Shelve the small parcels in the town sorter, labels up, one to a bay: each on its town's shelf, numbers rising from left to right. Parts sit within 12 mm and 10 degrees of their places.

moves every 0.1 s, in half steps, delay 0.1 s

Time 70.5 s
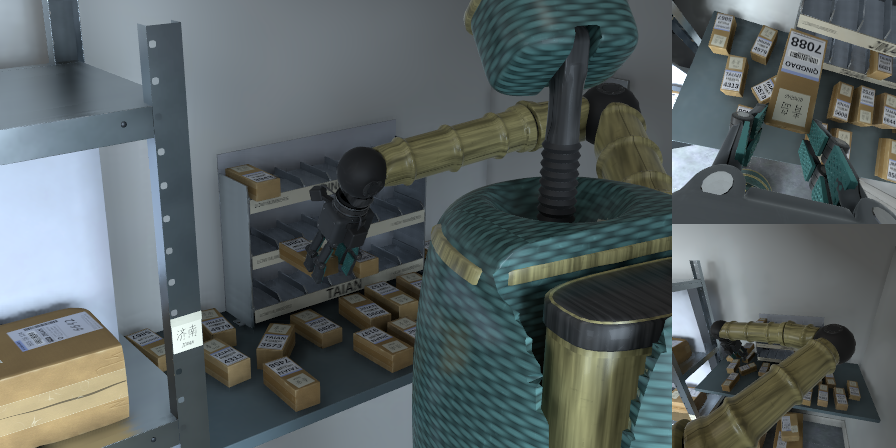C521 R495668643474588538583500556053e621605659

R552458581e580492485
R553458579501498498500e576496484
R554456582e572498483
R554458582e566500483
R552458581502498501500e562500482
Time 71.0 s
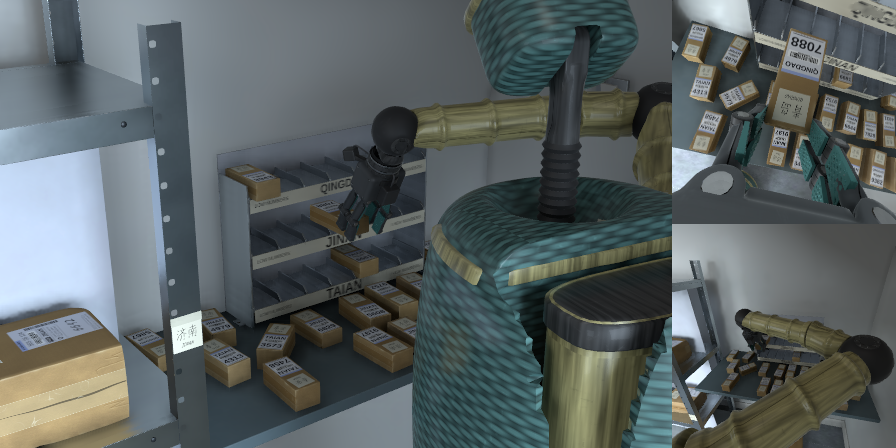C521 R510656666473589538582500557053e643604655

R552458581e556500482
R550460574e549502484
R545464566500500500500
R535470555500498500500
R526476544
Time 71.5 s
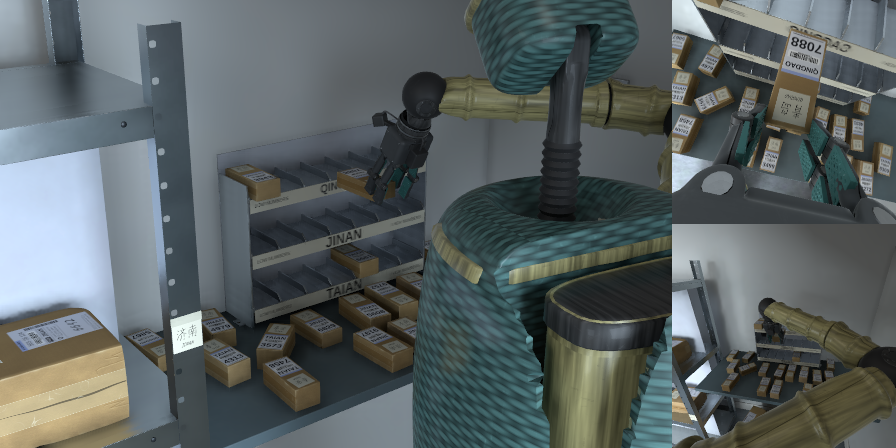C521 R523646686472589537581500559053e657604650

R517484526
R507492511
hold
hold
hold
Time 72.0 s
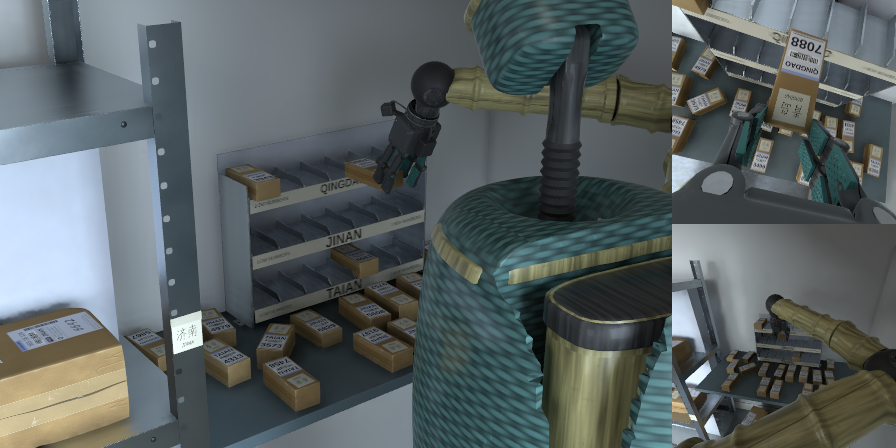C521 R527643691472588538581500559053e660604649

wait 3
R470506535e466506515
R444512573e433508527
R431516588e424506529
R436510585e425504525
R447504570e433502519
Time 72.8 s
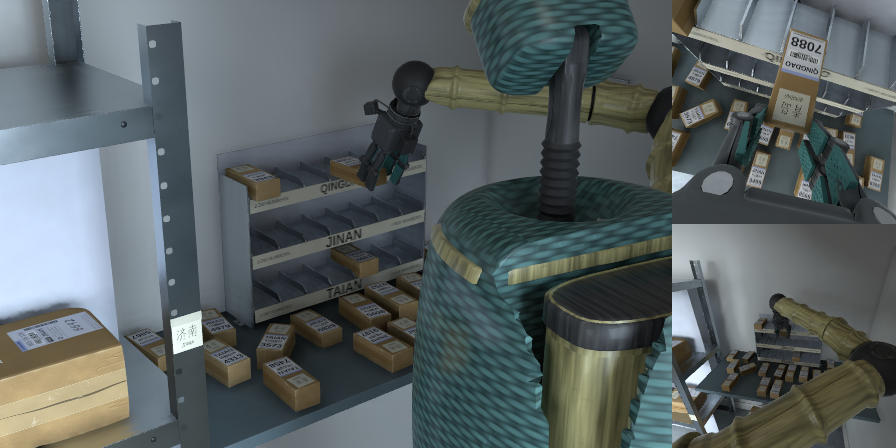C521 R517645704473589537581500559053e649605653

R455504557e445504515
R462506547e455506511
R471504539e464504508
R482502524
R491502510
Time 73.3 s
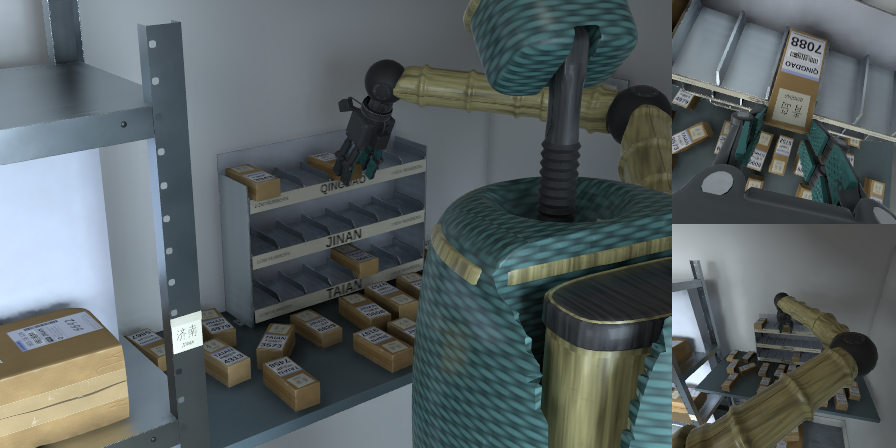C521 R506647720472589537581500559053e634606657

hold
hold
R500500500
hold
R498500499500500500511
hold
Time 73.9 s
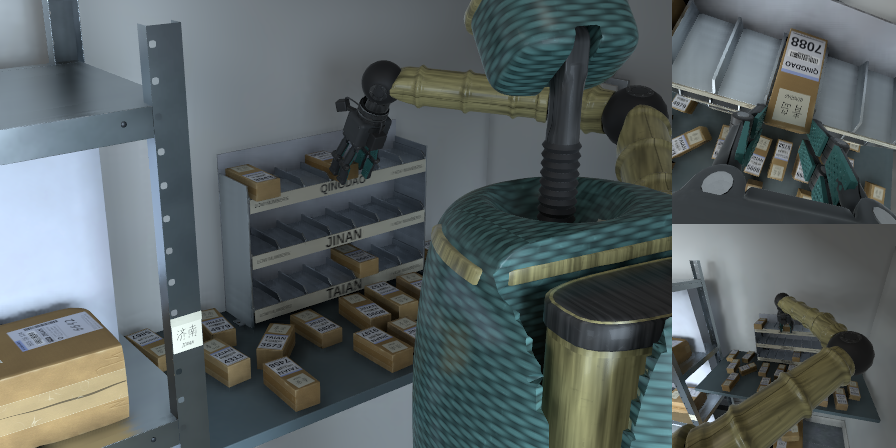C521 R504647721472588538581500559053e633606657

hold
hold
R504498493
R520486469
R537478442e550492488
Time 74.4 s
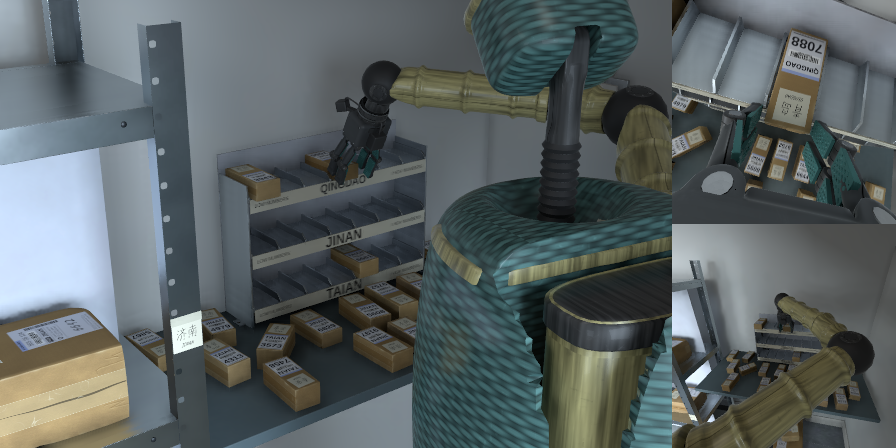C521 R505647721472588538581500559064e633606657

R543498423e556502488
R535530419498498499500e556510488
R529552421e549518490
R524562422e542524492
R522566423e533524494
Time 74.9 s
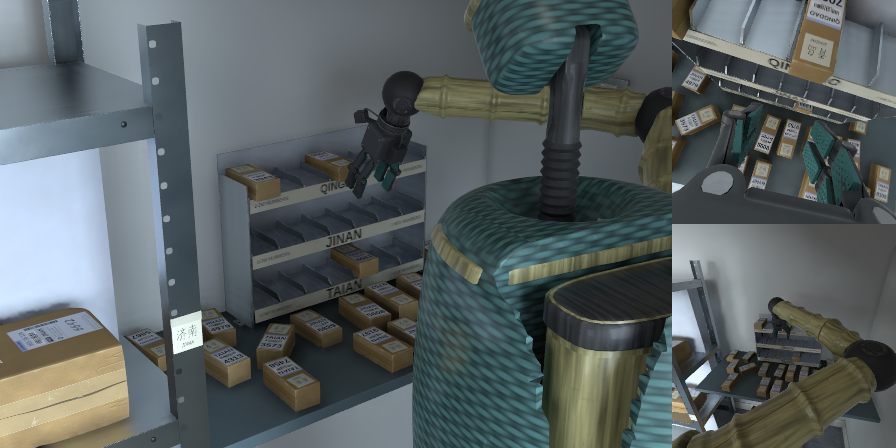C521 R514651702472588538580500560064e648607654

R519566424500498500500e531522493
R519566424e527522494
R521566425498498499500e527522494
R520566427e525526495
R520564427498498499500e520528496
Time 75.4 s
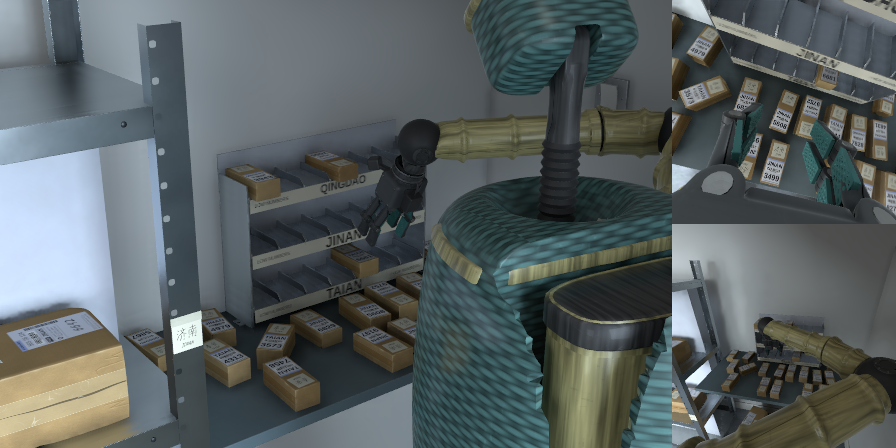C521 R520670681471588538580500561064e657613652

R520566427e516524496
R520566427500498500500e516526496
R521564425e511528497
R520562427e511532499
R518556436498498499500e504530499
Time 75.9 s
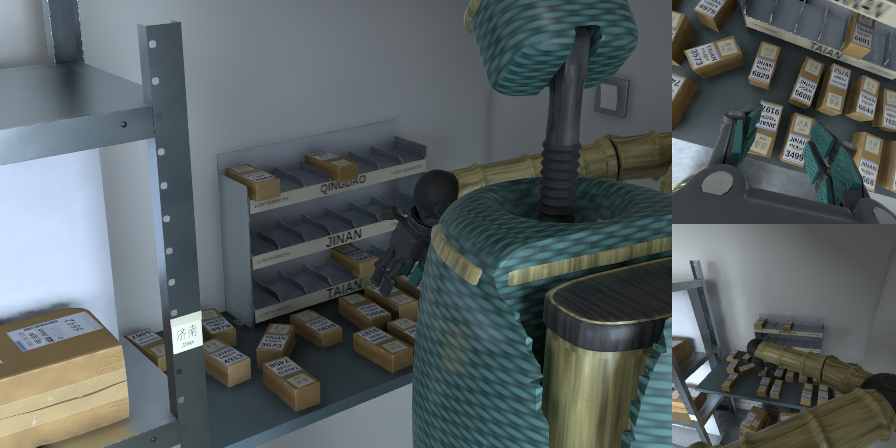C521 R526688661471588538579500562064e661621651

R515548446e506524500
R511538457e502522501
R508528467
R504516480
hold
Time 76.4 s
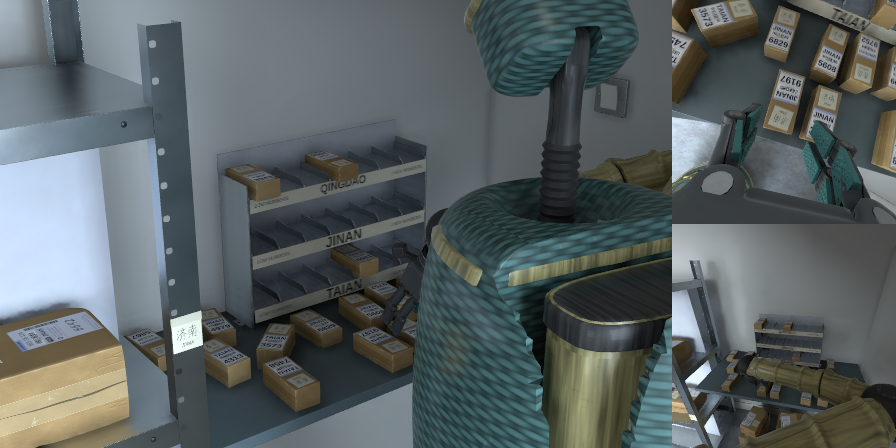C521 R530700647471588537578500562064e662628651

hold
hold
hold
R497542501
R497584501
R497588501
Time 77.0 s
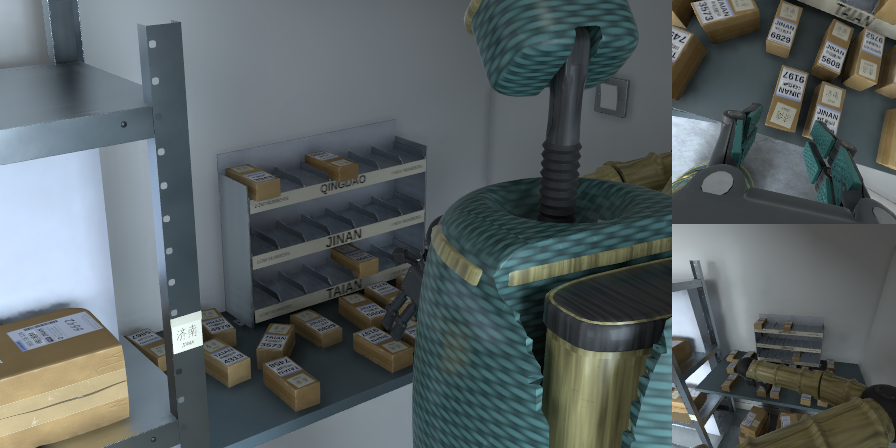C521 R530704646471588537578500562064e662629652

R499566497e495542503
R499542496e496532501
R501524498
R500512500
hold
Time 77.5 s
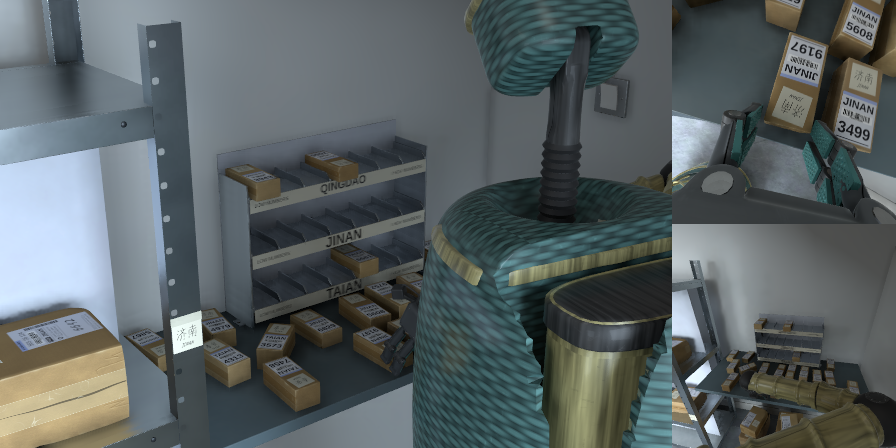C521 R530721647471588536578500562064e659638653

hold
hold
R500500500500500500460
R500500500500500500460
R501498498500500500460
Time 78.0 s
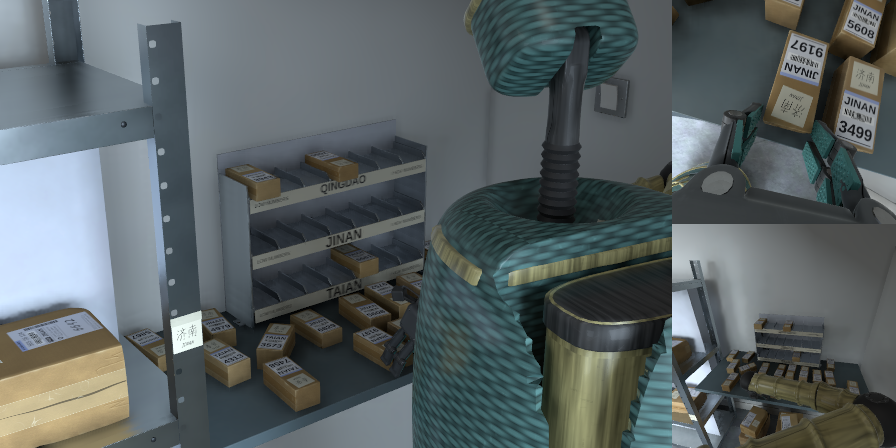C521 R530721647471588537578500562058e659638653

R499498497500500500490
R498476499502500501490
R499436502502500501490
R501404503
R503394505e518450491
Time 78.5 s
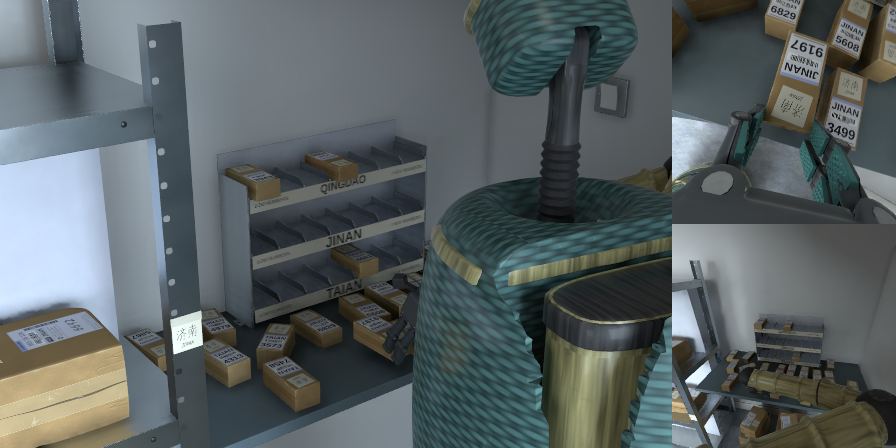C521 R530712647470588537578500562055e660634652

R511406526e532458485
R525426560e543466476
R537446583500502500500e555476471
R545462591e556488469
R546470596e549494471
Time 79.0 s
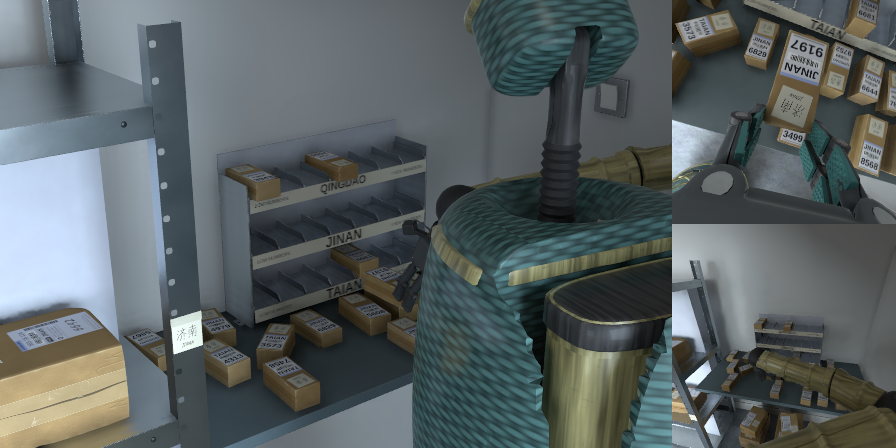C521 R537691661471588537579500562055e670624647

R544474595500502500500e541496475
R544472595e539494476
R546470596502502501500e529498480
R546470594
R544472593
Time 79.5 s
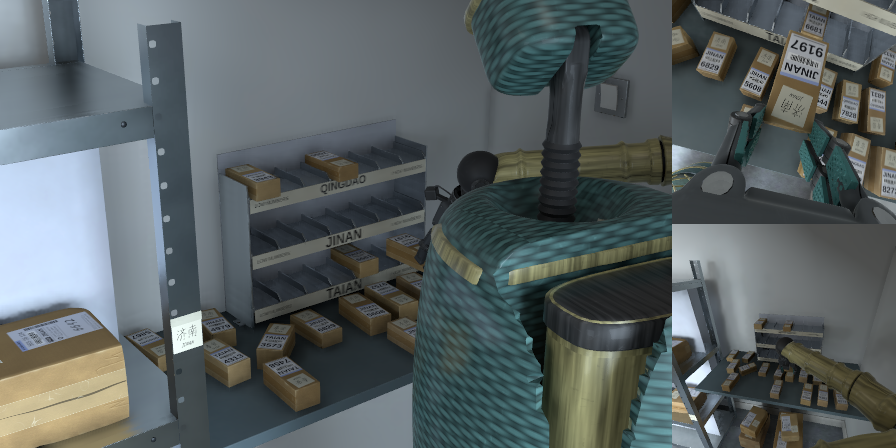C521 R550683688471588537579501561055e682622640

R544472595503502499500
R544470595e508498494
R542472588e503500497
R538478579502502501500e503496497
R531480564e500498500
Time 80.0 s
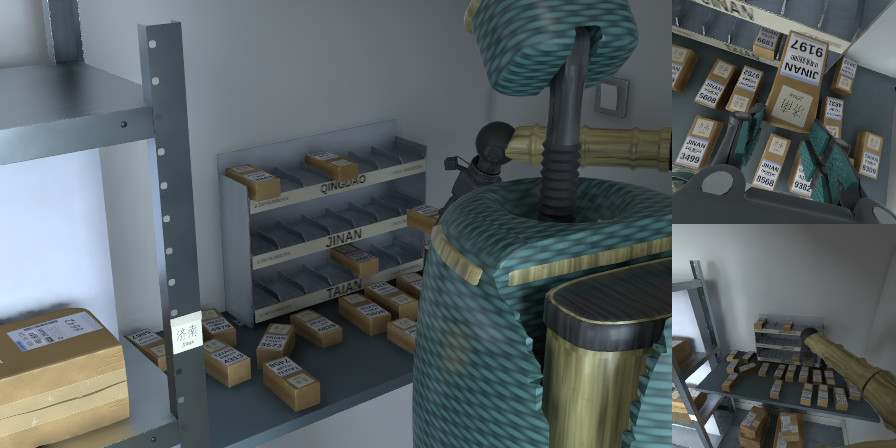C521 R562676713472588537580500560055e685621638

R523482549e497502503
R513488531500502500500e497496501
R507496513e497500501
Re500502500
R499498497
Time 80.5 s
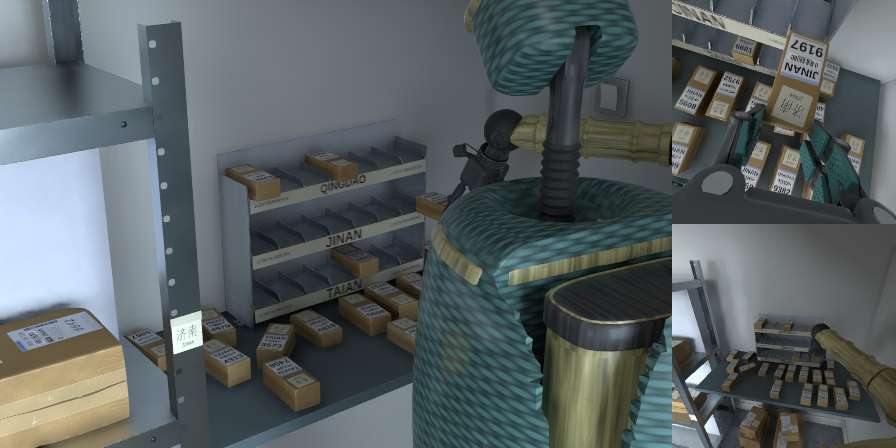C521 R567673723472588537581500559055e685621638

hold
hold
R472506535502500501500
R447512571
R434514584e415502551
R437510581e419506544
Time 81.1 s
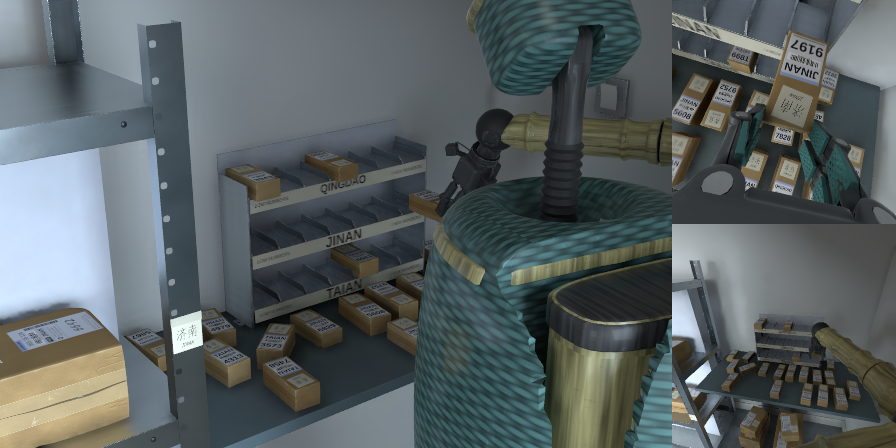C521 R561675731472588537580501559055e677620643

R450504566e428504536
R459502552e441504528
R467502540
R474504530
R484504518
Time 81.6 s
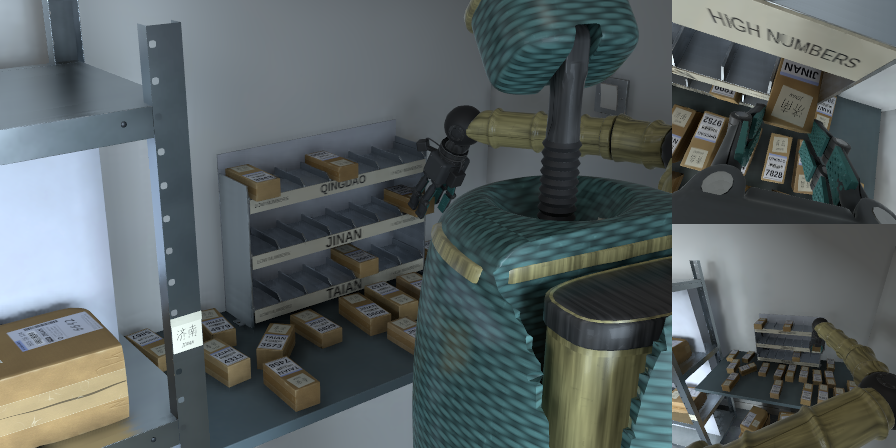C521 R548677748472588537581500559055e659621652

R491504510
hold
hold
hold
R498500499500500500519
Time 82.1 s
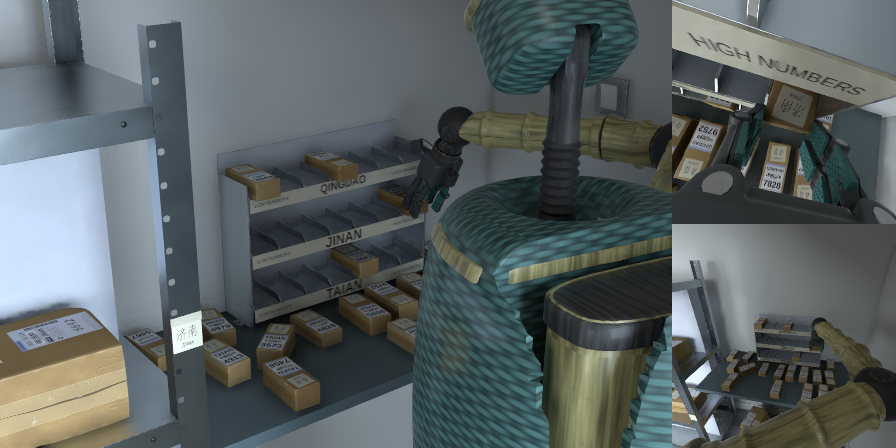C521 R546678751472588538581500559055e655621654

hold
hold
hold
R513490485
R534476458
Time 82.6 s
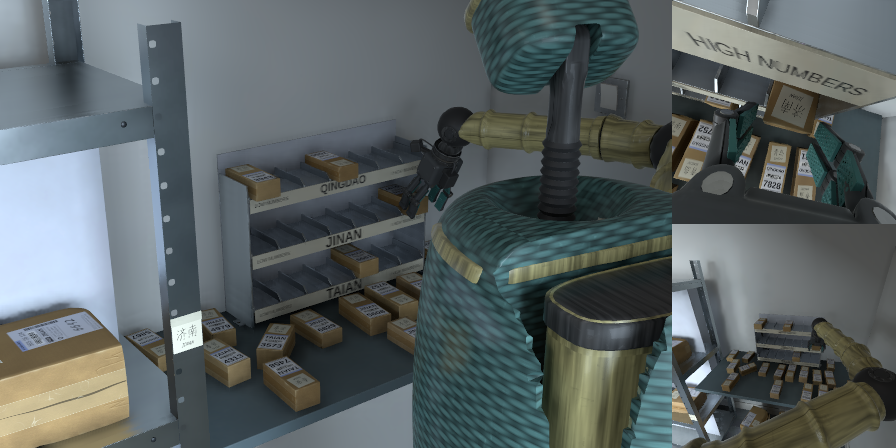C521 R546678751472588538581500559074e655621654

R558478440500498500500e578496465
R577496440e585512461
R585516449498498499500
R586528458
R588534460498498499500
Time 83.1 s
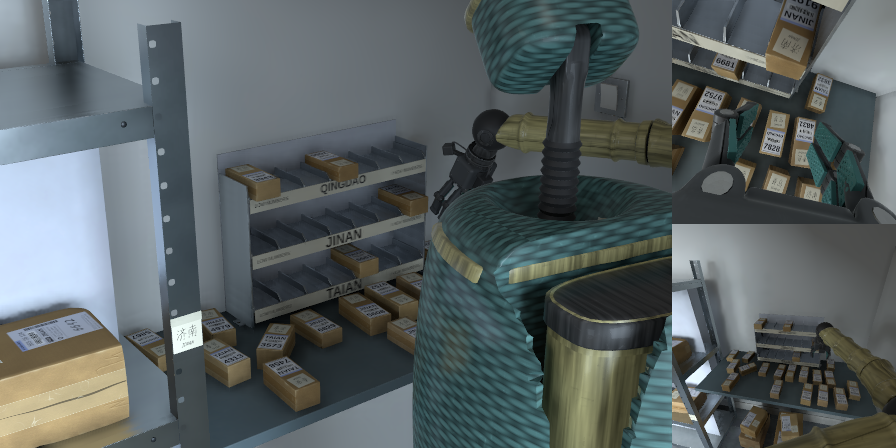C521 R565677737471588538580500560074e675621645

R590534461
R589536463498498499500e573524447
R587536462e572524443
R587536462500498500500e566522443
R587536462
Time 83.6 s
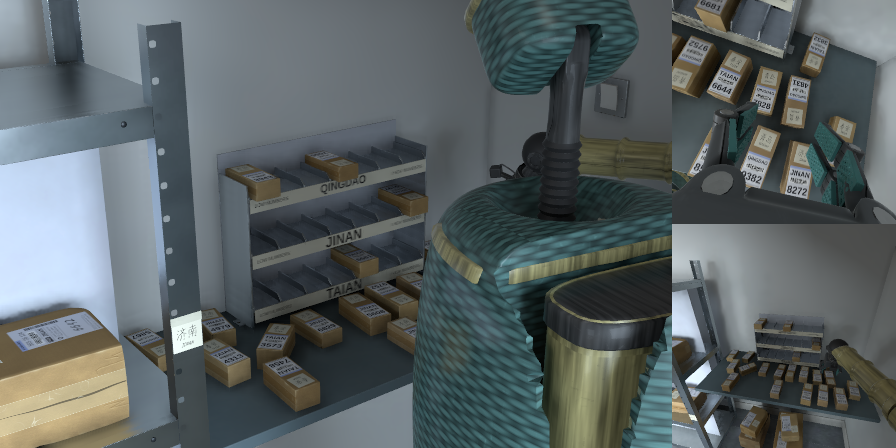C521 R589687727471588537579500561074e696626630

R587536462498498499500
R587536462498496499500
R582532465
R570528469
R558524476
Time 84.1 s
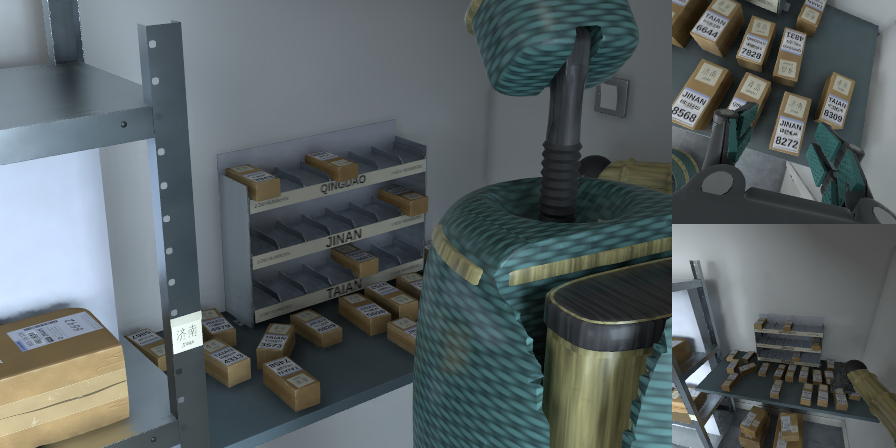C521 R613697717470588537578500563074e713631612

R544518480
R528510485
R511502493
hold
hold
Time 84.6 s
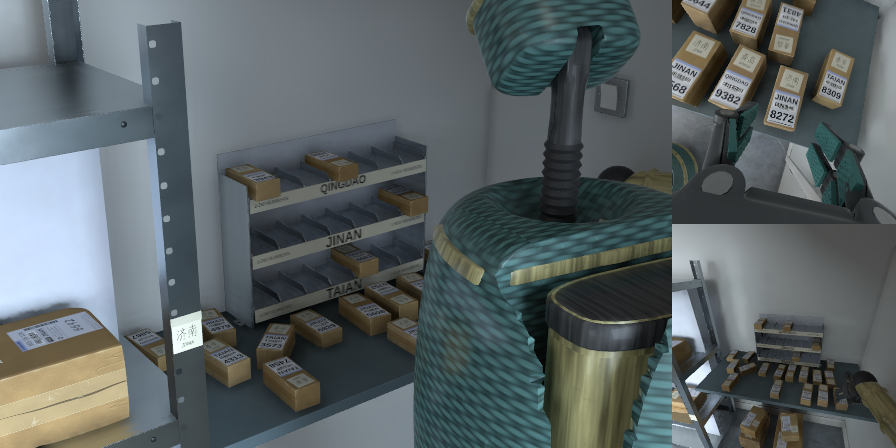C521 R622701713470588537578500563074e719633604

hold
R500498500500498500500
R498522499
R496560499
R494580498
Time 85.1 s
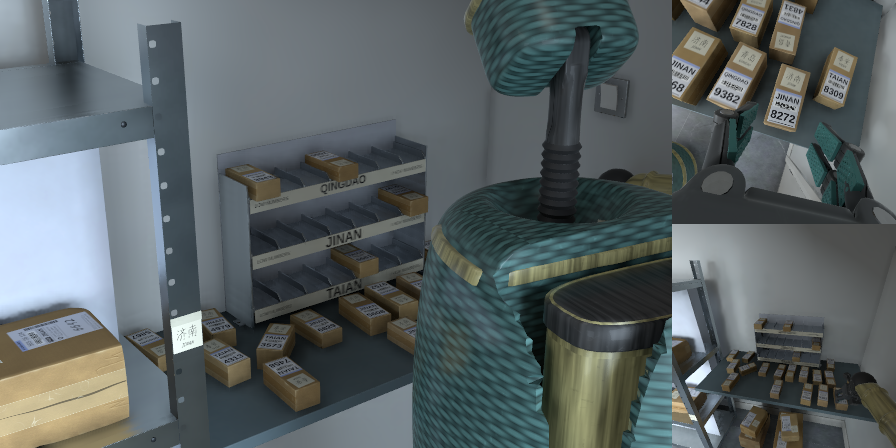C521 R622704713470588536577500563074e719633605

R496570499502498501500
R499550497
R499530497
R499516497
hold
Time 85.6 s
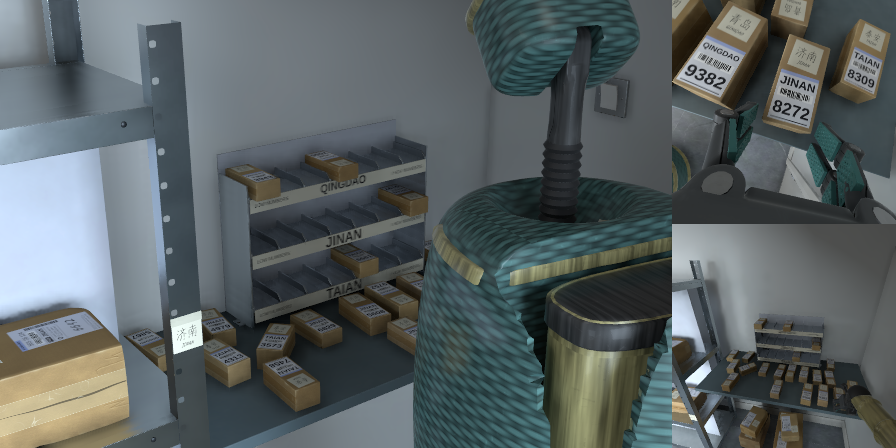C521 R621720713469588536577500564074e717635608

hold
hold
hold
hold
R498500499500500500460
R498498499500500500460
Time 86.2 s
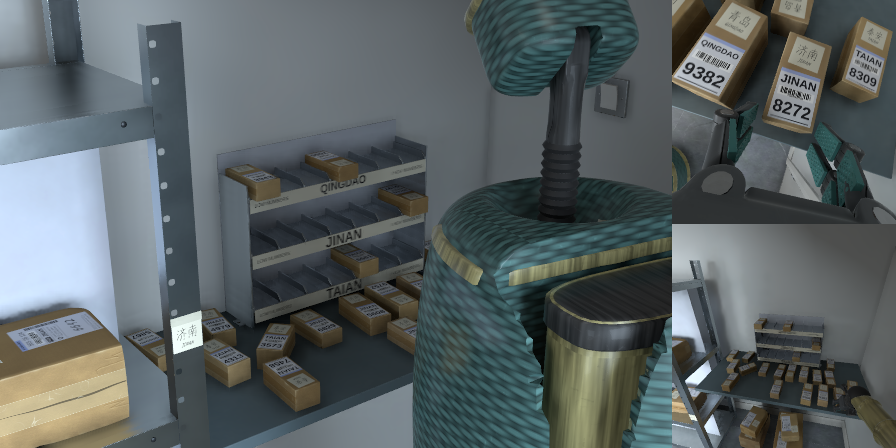C521 R621720713469588536577500564074e717635608

R498498499500500500460
R500498500501500498490
R501492498501500498490
R499458497500500500490
R498418499
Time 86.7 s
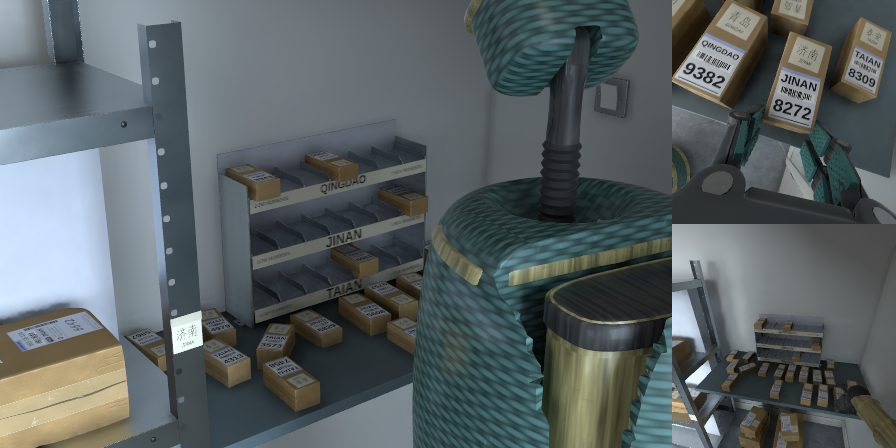C521 R621719713470588536577500564057e717635608

R494394500500502500500
R482394499
R449414495
R419438492500502500500e476490539
R399454490e464490550
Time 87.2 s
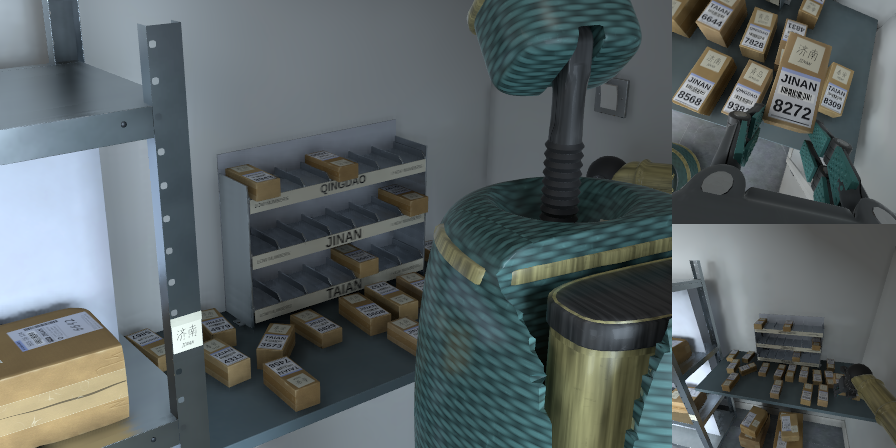C521 R614694713470588537577500563057e717631607

R393466486e456488555
R393470486500502500500e451486558
R393470488
R395472488
R397474489502502501500
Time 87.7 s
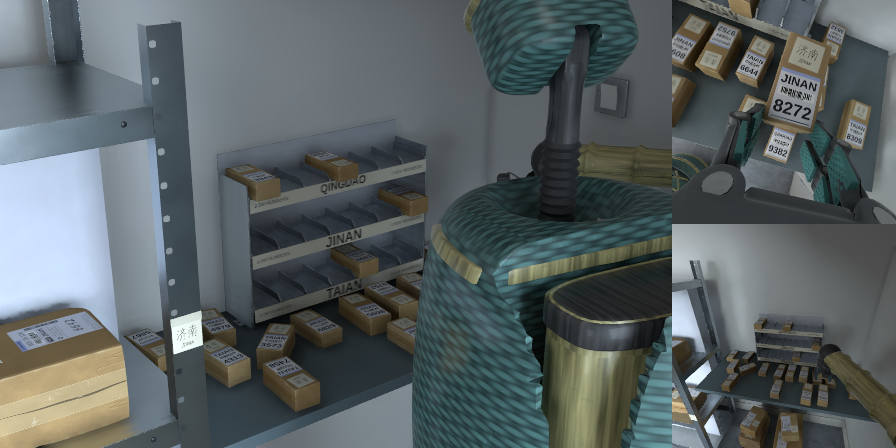C521 R585685709471588537579500562057e704628622

R397472489
R395470487e430484556
R393470486500502500500e427484555
R397474487e423480552
R407474490e428482545
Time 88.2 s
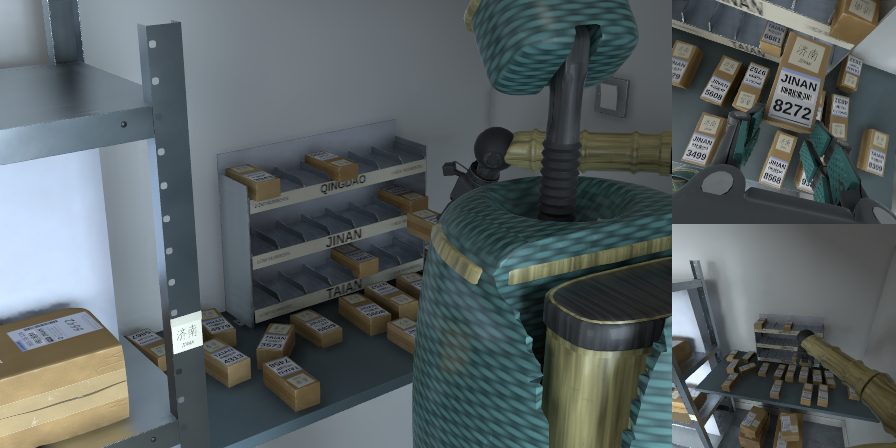C521 R559678706472588537580500560057e686622638

R419476490501500503500e441484534
R436480491501502503500e447486528
R452486494e458488521
R474492496e476496511
R492496498
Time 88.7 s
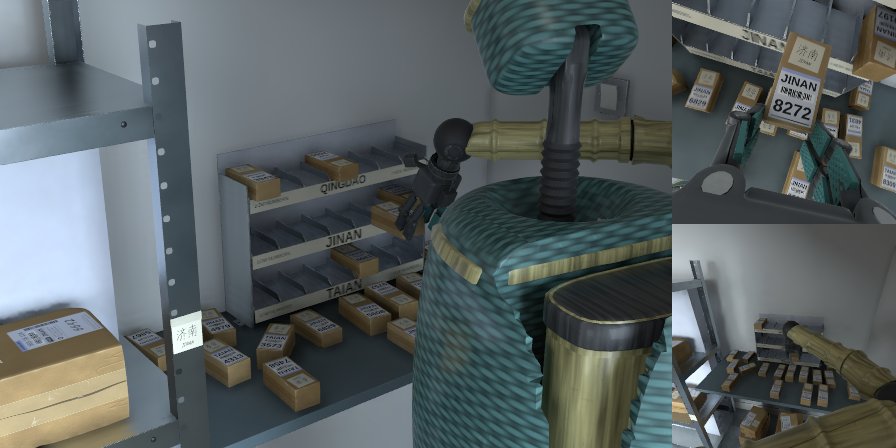C521 R539673704472588538581500559057e670617647

hold
hold
R472506535
R447514570e436504531
R434516584e420510536
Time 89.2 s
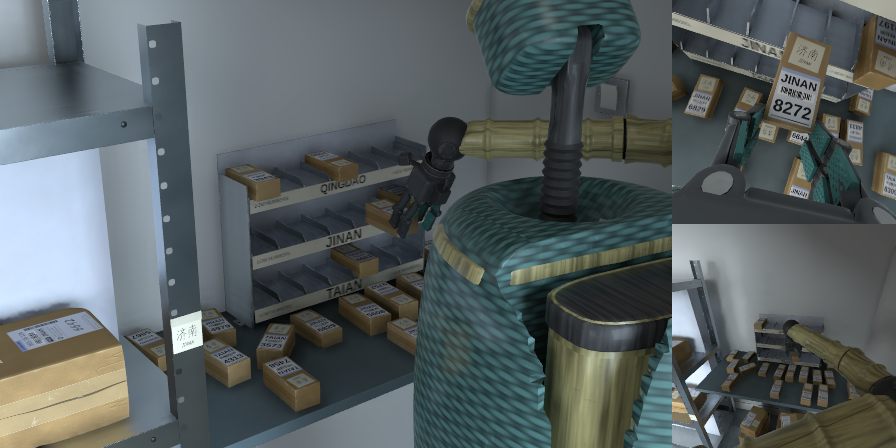C521 R534673709471588538580500560057e666617649

R437510583e421508532
R447504571e427502526
R457502558e440502519
R464504548e452504514
R472504537e463508512
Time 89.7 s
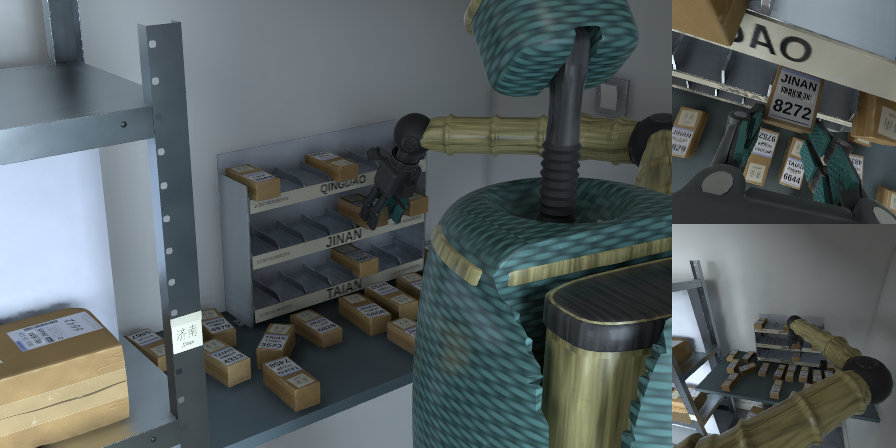C521 R520676729472588537580500559057e646619656

R480504523
R490504512
R497502503
hold
hold
R500500500500500500517
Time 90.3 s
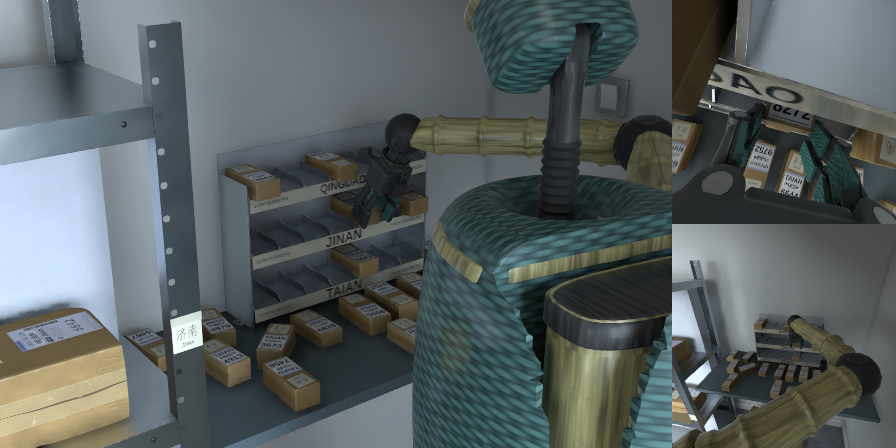C521 R516677734471588538580500559057e640620658

hold
hold
hold
R502498494
R521486471
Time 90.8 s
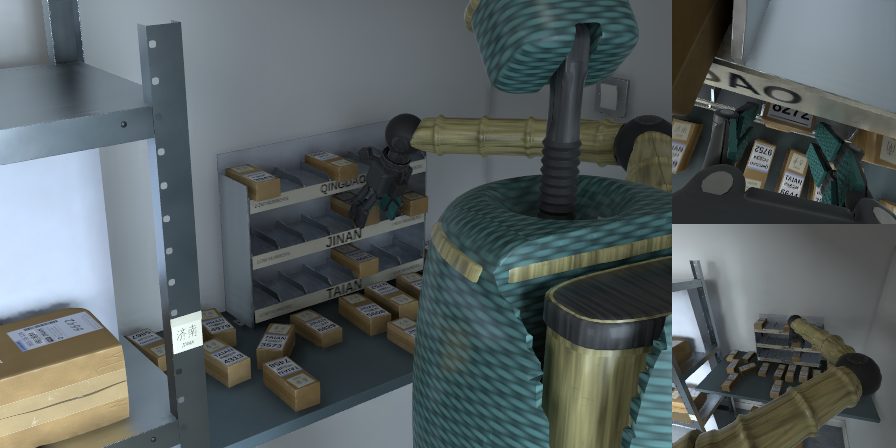C521 R516677734471588538580501559074e640620658

R544474445
R562482433500502500500e577494475
R571506434e584508472
R575526439498502499500e583510469
R578532443498504499500e581514467
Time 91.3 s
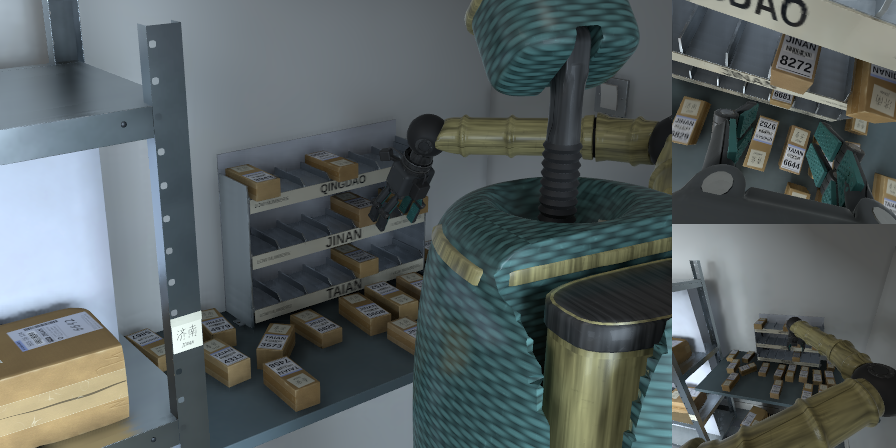C521 R529675720472588539581500559074e656619653

R578536443e583518463
R576536444498502499500e574518462
R576538444498504499500e578518457
R578538444498504499500e572518455
R578536444e576518450
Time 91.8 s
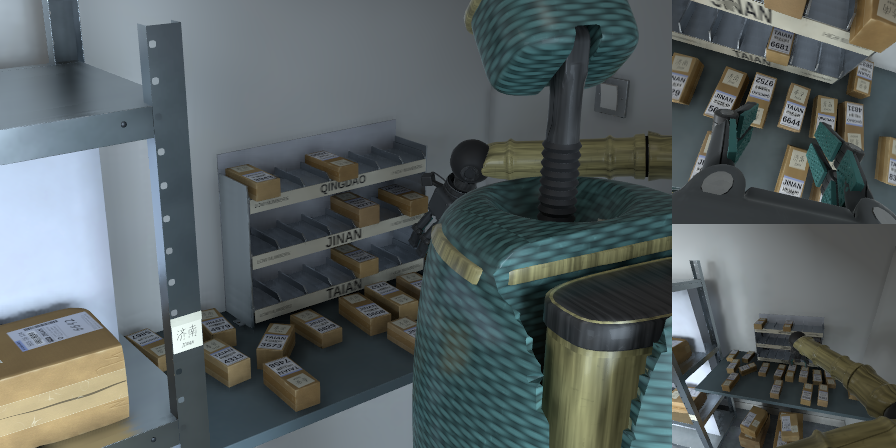C521 R550685705473588539583500556074e679623643

R576536444498504499500e575520448
R575538446e569520446
R573536447501502498500e568522443
R565532451501502498500
R557528459498504499500
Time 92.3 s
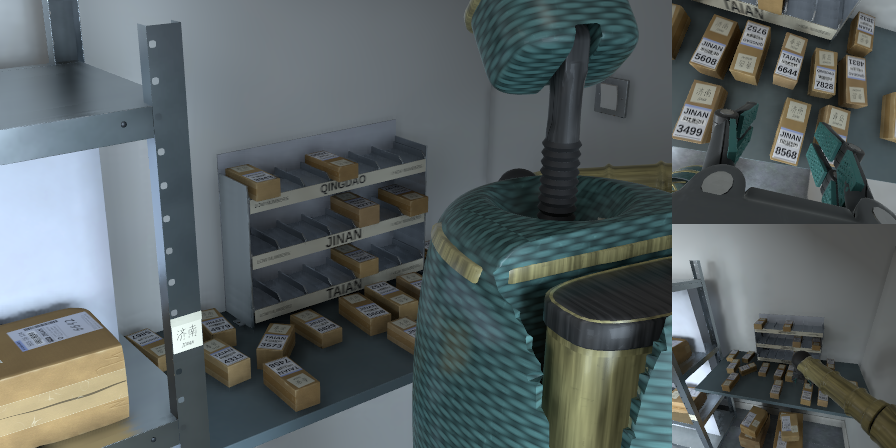C521 R570694692474588540584500554074e699629628

R544522467
R533516475
R519508487
hold
R498500499
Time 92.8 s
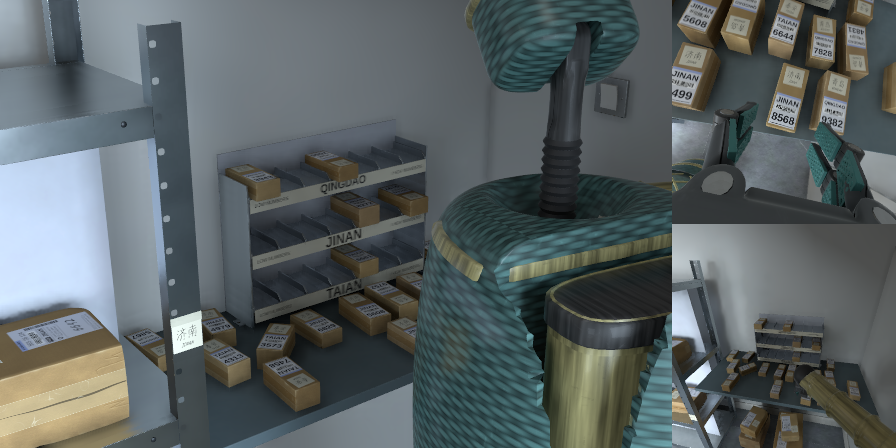C521 R583701683475588540585500552074e708631618

hold
R500506500
R500542500
R499578502
R499582502
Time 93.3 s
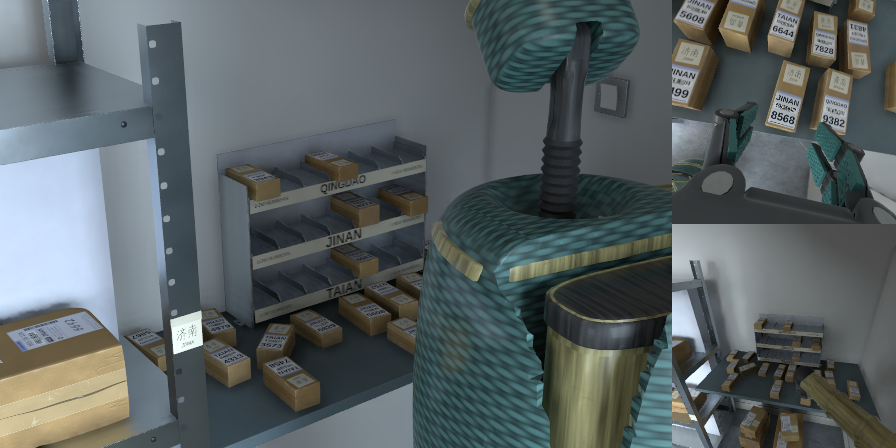C521 R583705683475588540585500552074e708632619

R500564500
R499540496
R499524496
hold
R500502500
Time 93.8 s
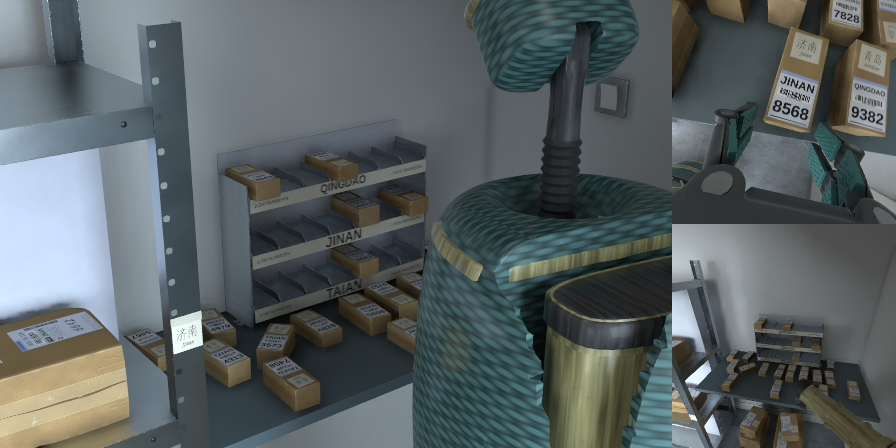C521 R583720683475588540585500552074e705635621

hold
hold
R498498499500500500460
R498498499500500500460
R498498499502500501460
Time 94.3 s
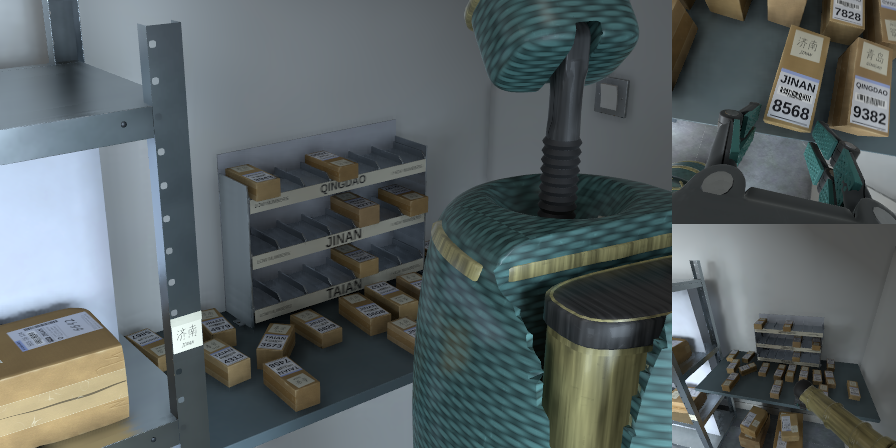C521 R583721683475588540585500552058e705635621

R500500500500500500490
R501492498500500500490
R498458499500500500490e509500490
R498422499
R498402499500498500500
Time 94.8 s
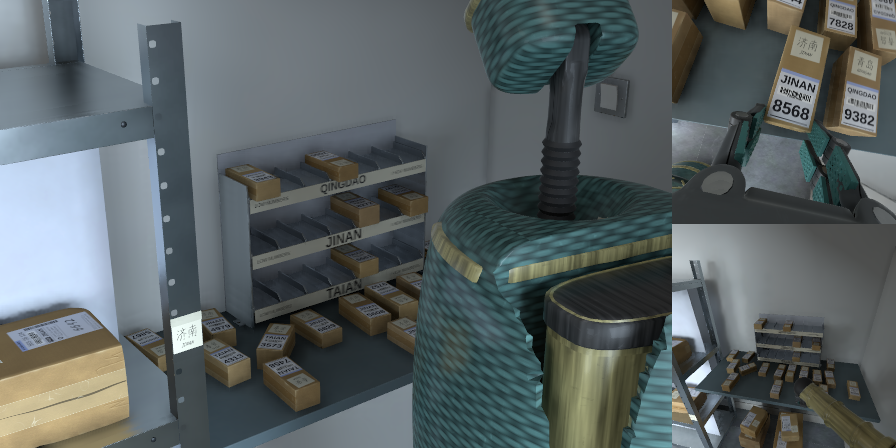C521 R583715683475588540585500552055e706635620

R492396506
R473408525500496500500
R453422544501496498500
R439436556501496498500
R433444561502494501500e444480554
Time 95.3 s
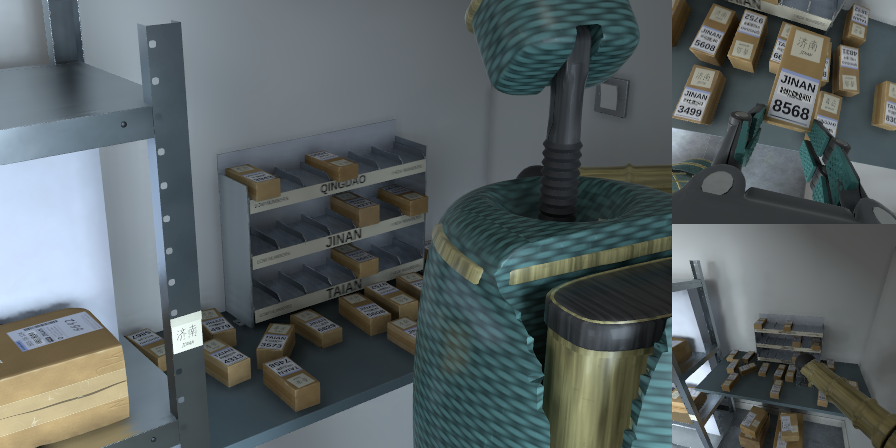C521 R576691690475589539584500555055e704628623

R434446563502494501500e440482553
R435452562502496501500e438480550
R439456556502496501500
R448462547
R462468536502498501500
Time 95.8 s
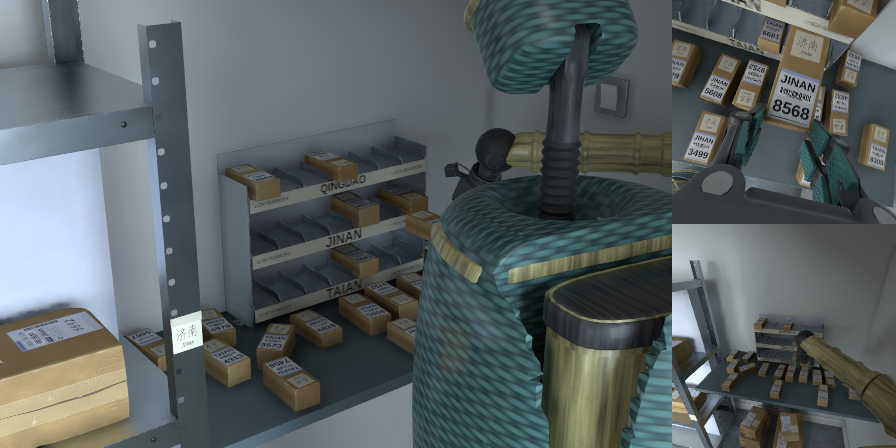C521 R559678706473589538581500558055e687622637

R471474527
R483486516
hold
hold
R501498498
